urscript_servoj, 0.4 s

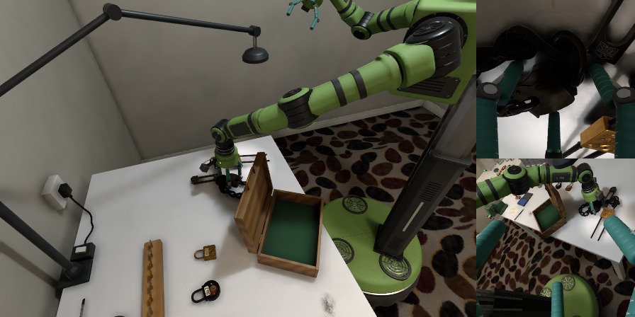R joints 55 35 -21 101 -68 87 -37, 463 -72 482, -4 92 -38, 100 5 2, 102. L joints 64 33 -96 36 -87 60 94, 552 370 14, 0 0 -100, 100 1 0, 75. Torso joints 784. Camera 127 905 740, 42 -60 -68, -86 -51 -8
servoj([0.9573, 0.6082, -0.3606, 1.7612, -1.1918, 1.5102, -0.6433]) # right
rq_move(0) # right
servoj([1.1124, 0.5782, -1.6770, 0.6286, -1.5112, 1.0535, 1.6386]) # left
rq_move(68) # left
set_torso([0.784])

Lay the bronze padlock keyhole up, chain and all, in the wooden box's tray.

servoj([1.1125, 0.5790, -1.6749, 0.6235, -1.5089, 1.0547, 1.6313]) # left
rq_move(125) # left
